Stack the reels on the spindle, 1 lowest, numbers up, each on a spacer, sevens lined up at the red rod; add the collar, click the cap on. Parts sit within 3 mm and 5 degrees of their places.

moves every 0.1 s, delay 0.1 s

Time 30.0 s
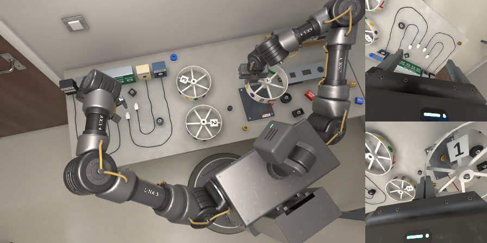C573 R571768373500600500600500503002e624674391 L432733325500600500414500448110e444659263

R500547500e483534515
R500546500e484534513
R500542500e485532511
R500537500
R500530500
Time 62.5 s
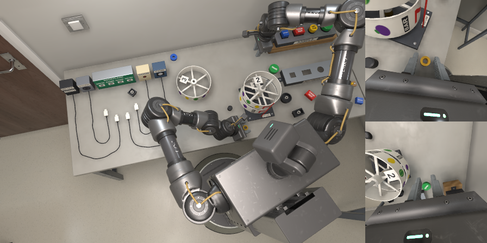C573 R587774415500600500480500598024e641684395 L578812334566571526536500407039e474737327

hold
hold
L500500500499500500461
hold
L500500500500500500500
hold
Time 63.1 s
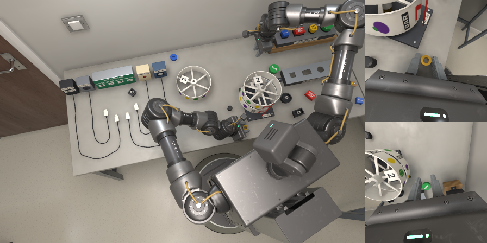C573 R587774415500600500480500598024e641684395 L578813334566571525537499407025e474739327

hold
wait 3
L500490500
L500478500
L501460501
L501448504
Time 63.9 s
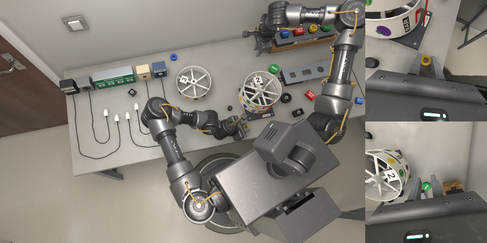C573 R586774415500600500480500598024e641684395 L578810334566571526537500407024e474736327

L502442509e507434505
L503442514e509432501
L505443519
L505445524
L506446529
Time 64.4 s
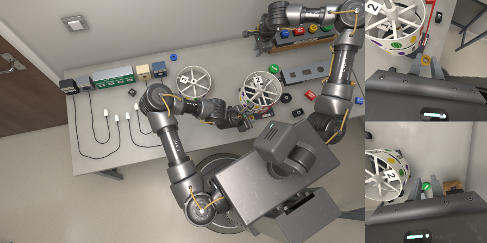C573 R587774415500600500480500598024e641684395 L579783339566571526537500407024e477707329

L506447533
L507451536
L508456539e510471493
L509464543
L509472543
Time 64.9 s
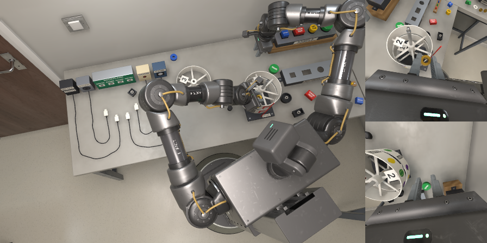C573 R587774415500600500480500598024e641684395 L583759355566571525536500407024e479688324

L507485536
L504494525
L502500513
hold
hold
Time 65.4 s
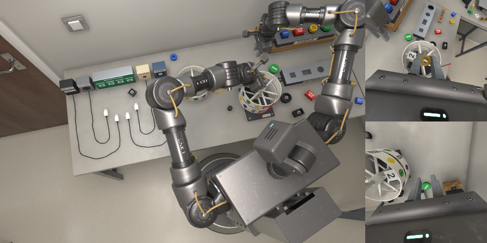C573 R587774415500600500480500598024e641684395 L586752370566571525536500407024e485686325

hold
hold
hold
hold
L507502503
L514504506
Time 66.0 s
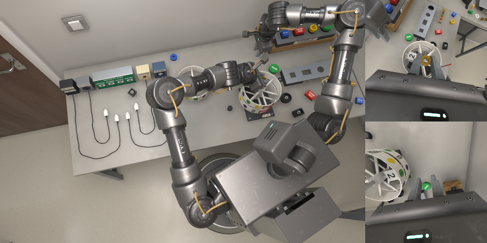C573 R587774415500600500480500598024e641684395 L586752370566571526537500407024e485686326

L520507507
L520508507
L514510505
L507510502
L501511501
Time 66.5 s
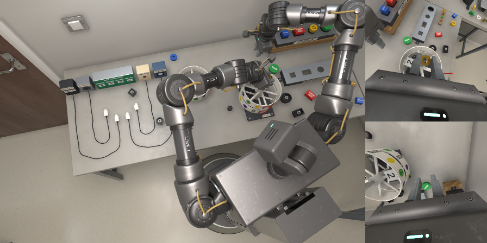C573 R587774415500600500480500598024e641684395 L594756373566571525536500407024e493689329

L499511500
L499510500
L500509499
hold
L500502500
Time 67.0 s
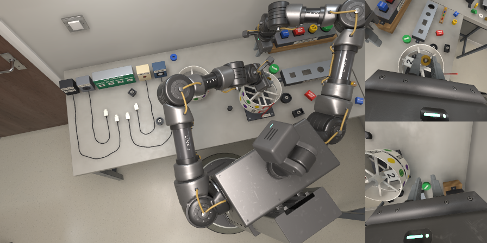C573 R587774415500600500480500598024e641684395 L594761373566571526536500407024e493692330

hold
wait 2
L500509499
L500520499
L500530499
L500534500e503520506
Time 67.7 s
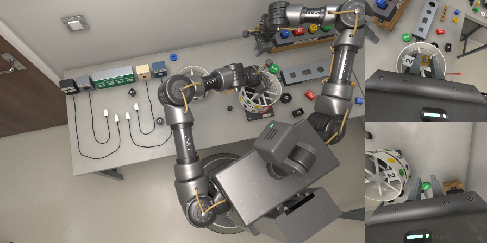C573 R587774415500600500480500598024e641684395 L594766373566571526537500407024e493695331

L499531500e502519505
L500525499
L500517499
L500511500
hold
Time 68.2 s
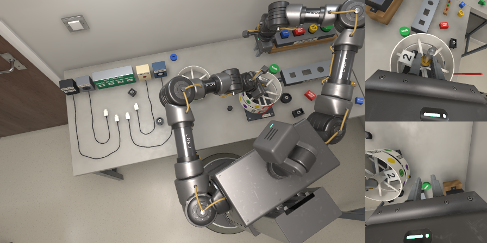C573 R587774415500600500480500598024e641684395 L594778373566571526537500407024e494704333

L500501500500500500515
hold
hold
hold
hold
hold
